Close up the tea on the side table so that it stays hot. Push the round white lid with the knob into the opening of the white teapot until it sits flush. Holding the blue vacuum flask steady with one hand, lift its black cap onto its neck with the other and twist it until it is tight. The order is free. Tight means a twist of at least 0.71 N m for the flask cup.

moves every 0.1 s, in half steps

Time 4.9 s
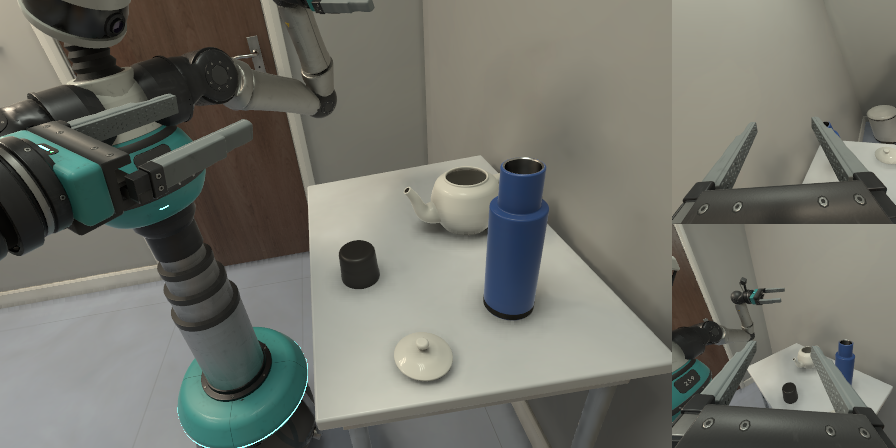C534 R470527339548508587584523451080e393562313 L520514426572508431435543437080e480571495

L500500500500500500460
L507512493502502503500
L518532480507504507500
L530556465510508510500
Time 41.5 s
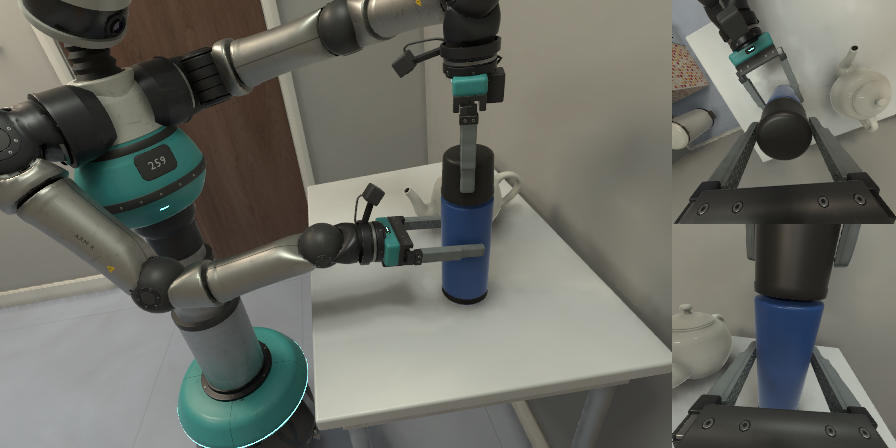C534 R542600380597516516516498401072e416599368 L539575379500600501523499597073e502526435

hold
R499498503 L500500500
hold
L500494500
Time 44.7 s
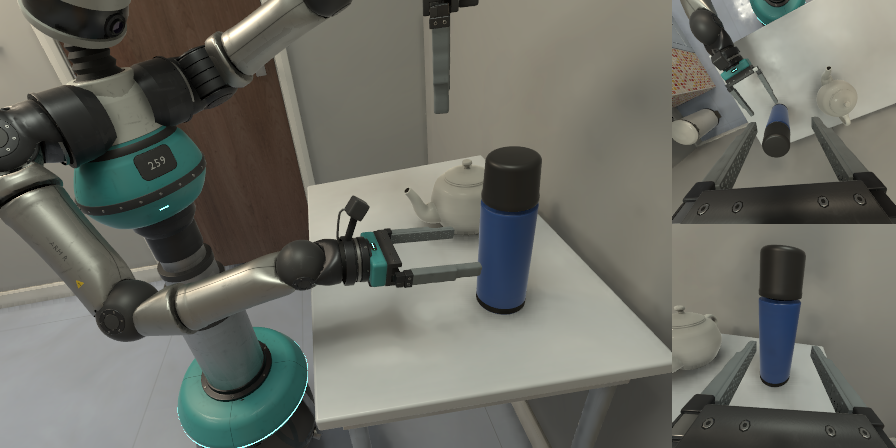C534 R536596367597516518518499402080e411597353 L532547384500600501523499597080e498510437

R465474463500500500500
R480482475
R489490488
hold
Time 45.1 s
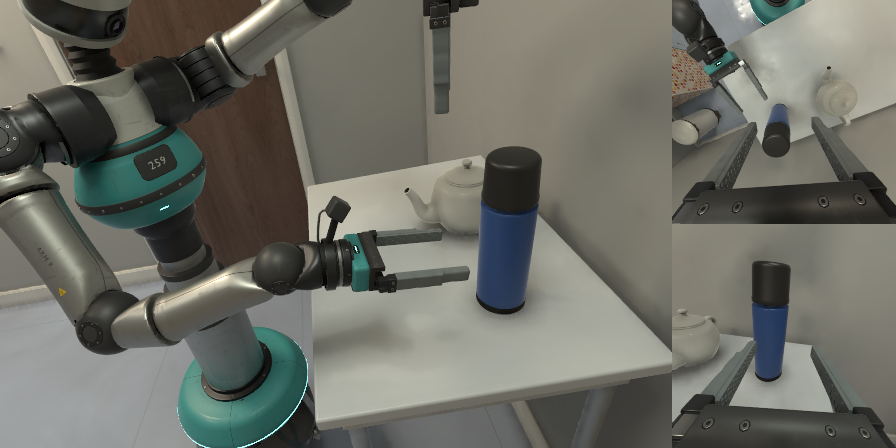C534 R531592361597516518518499402080e406598348 L532547384500600501523499597080e498510437

hold
hold
hold
hold
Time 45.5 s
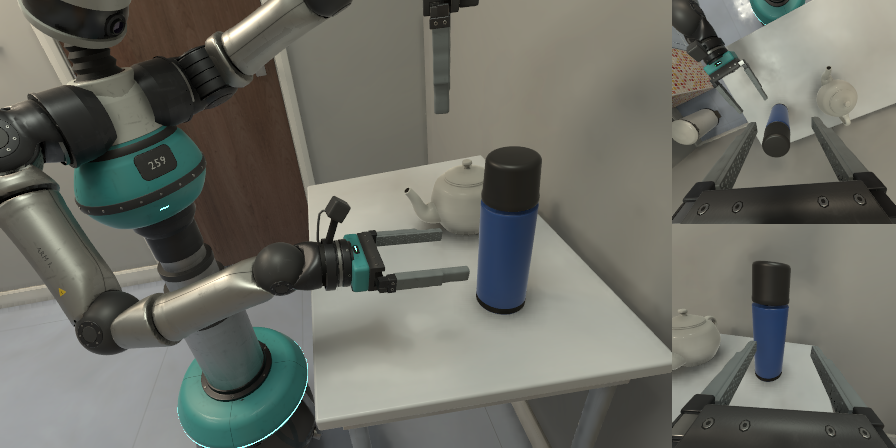C534 R531592361597516518518499402080e406598348 L532547384500600501523499597080e498510437

hold
hold
hold
hold
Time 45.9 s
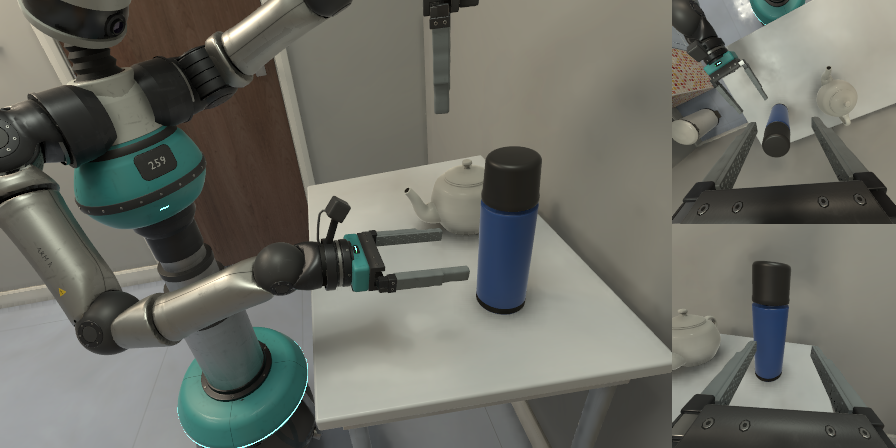C534 R531592361597516518518499402080e406598348 L532547384500600501523499597080e498510437

done
